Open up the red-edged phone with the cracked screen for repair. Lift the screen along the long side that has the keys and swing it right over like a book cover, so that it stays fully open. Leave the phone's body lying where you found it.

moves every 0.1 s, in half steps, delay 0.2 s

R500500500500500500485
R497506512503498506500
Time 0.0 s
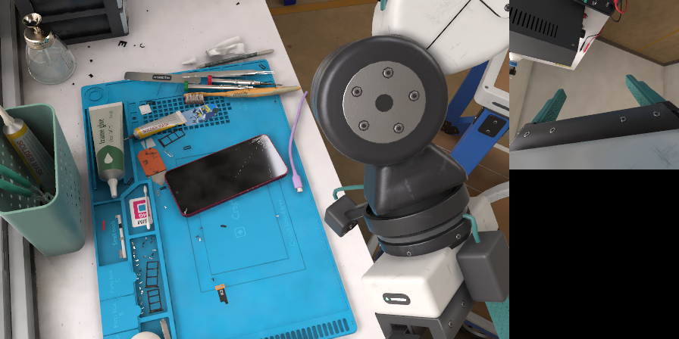C560 R550599263543558431567531568110

R491514527508496517500
R482526544515492528500
R473540559521486539500
R463546572526480548500
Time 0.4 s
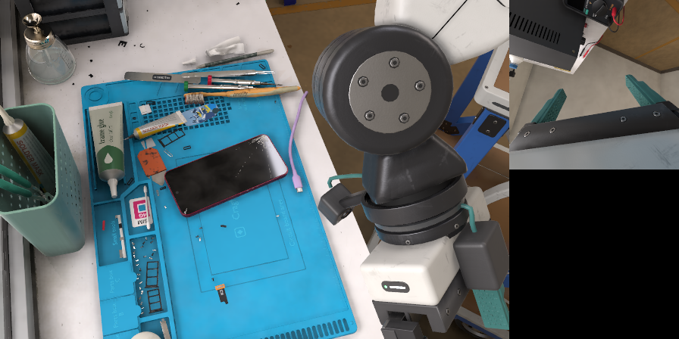C560 R548601267539564434562534571101

R454544583527478556500
R447536586527474558500
R441526583527470556500
R438518579527466556500
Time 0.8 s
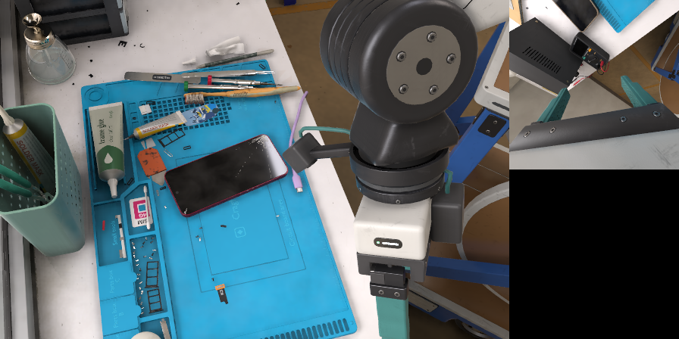C560 R539611284519586453536538585095

R441510573528462554500
R445502570528460552500
R447494568528458550500
R452492567529456546500
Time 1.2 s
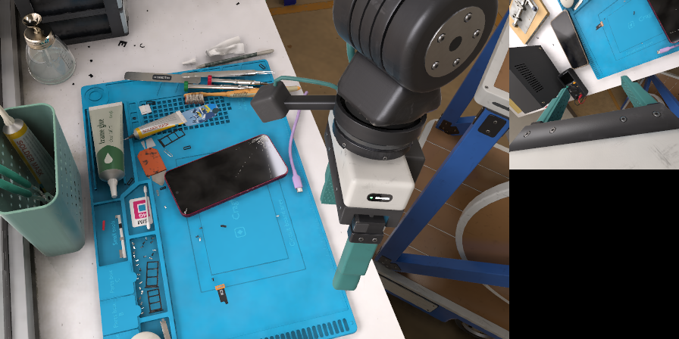C560 R526615301491596473496527596095

R456492561529454542500
R463492556530450538500
R470492549532450534500
R476494545535450530500
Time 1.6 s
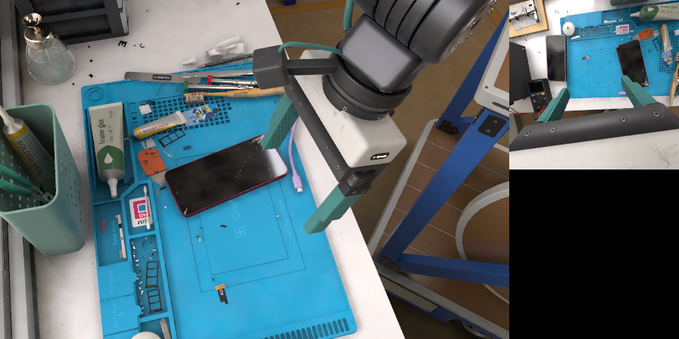C560 R517613314468594484462503593095

R481500542537448529500
R485504542539448525500
R489506539540448521500
R491510539542448519500
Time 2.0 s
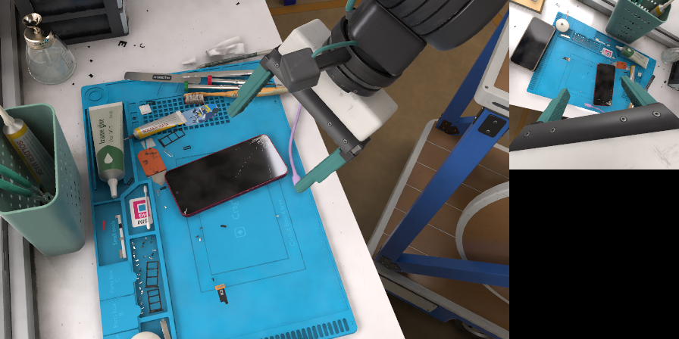C560 R511612325450586492430465562095

R495514540542450515500
R495518538545452514500
R496522536547452514500
R498526536547452512500
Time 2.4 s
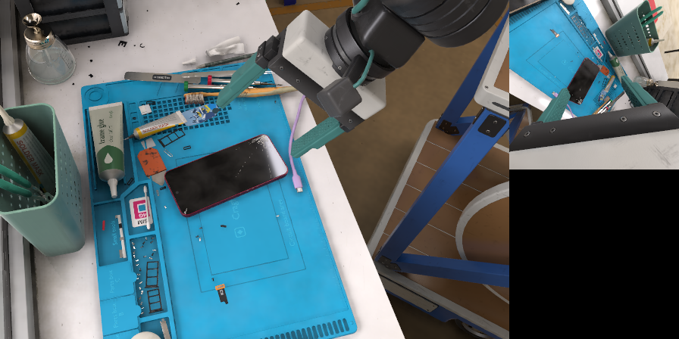C560 R509615334441581497420442516095

R498524534547452512500
R500522532547454512500
R502522532549454512500
R500522530549452512500
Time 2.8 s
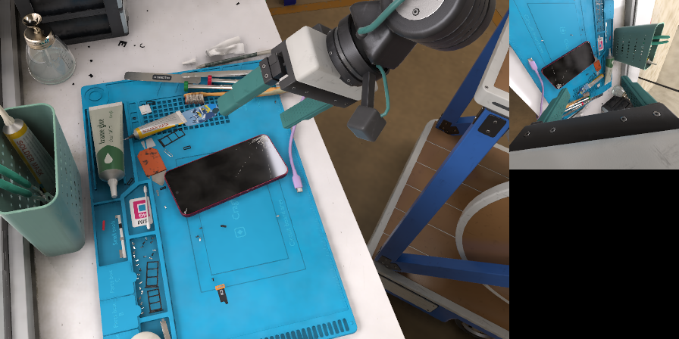C560 R508621342434575502430438465095

R501524526547452514500
R506524521547454514500
R506522513547452514500
R507522505542450515500
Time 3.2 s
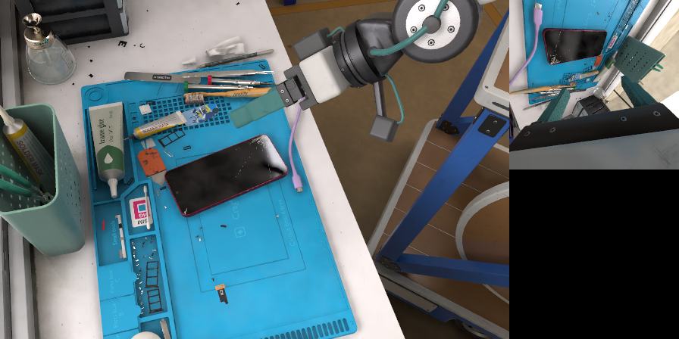C560 R509625347427568502452451427095

R510524499540448515500
R515522492538450515500
R520518486533454514500
R520516484525460511500
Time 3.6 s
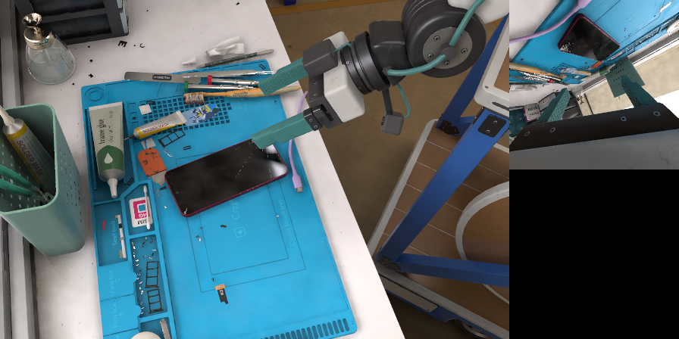C560 R510630349420560494490478403095

R520514486517470508500
R513508490509482505500
hold
hold
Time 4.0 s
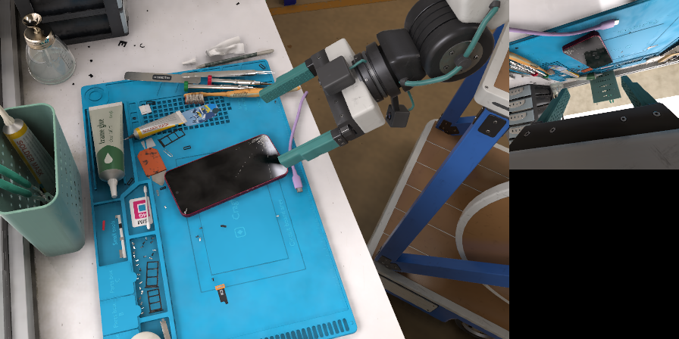C560 R515634346419555480523499403095

R498506500500500502497
R492526501499496508509
R483548504498494516500
R479560504498494520500
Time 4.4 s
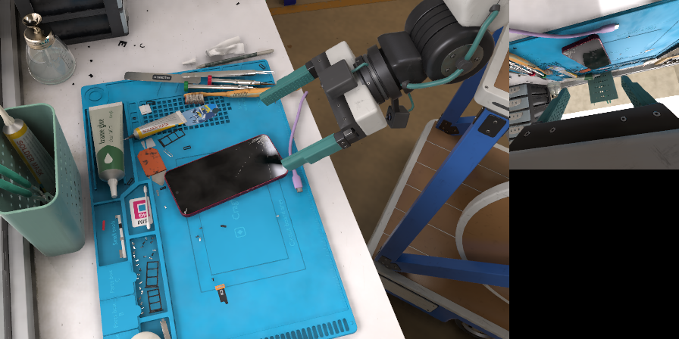C560 R515636345418553479525500403095

R480560500498494520500
R486542498498496514497
R494524497
R498516498
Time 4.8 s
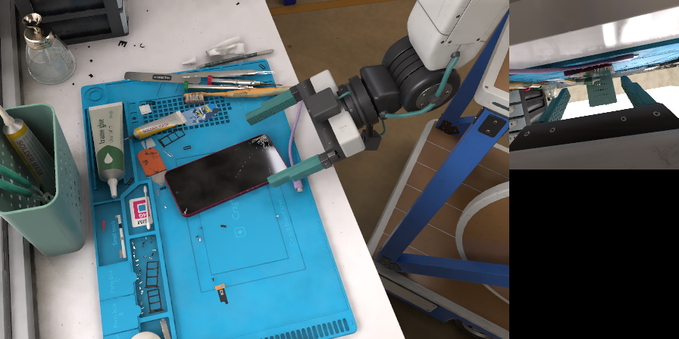C560 R511647346413543475529502404094

R498514500500500500509
R500510498
R503504494500500500497
R503500494
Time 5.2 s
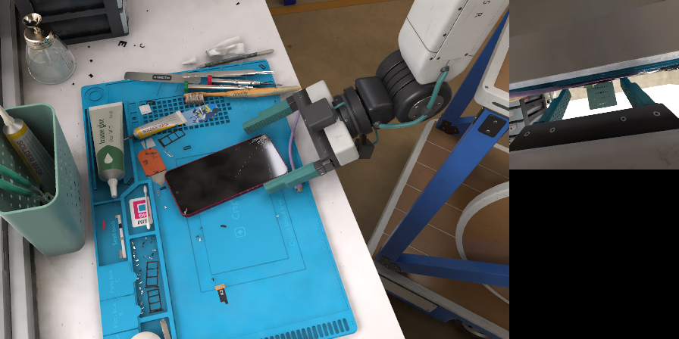C560 R510651345412540474529503404091

R502498496
hold
R502500498500500500497
hold
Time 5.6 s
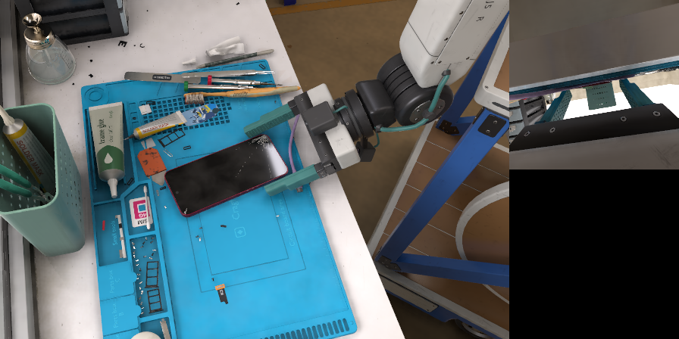C560 R511652344412540474529503404088

R500500498500500500497
hold
R500500500500500498497
hold
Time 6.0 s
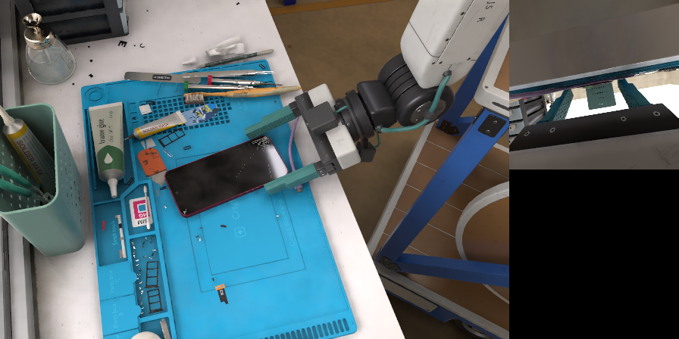C560 R511652344412540475529503404082

R502500500498500500497
hold
hold
R500502496500500500497
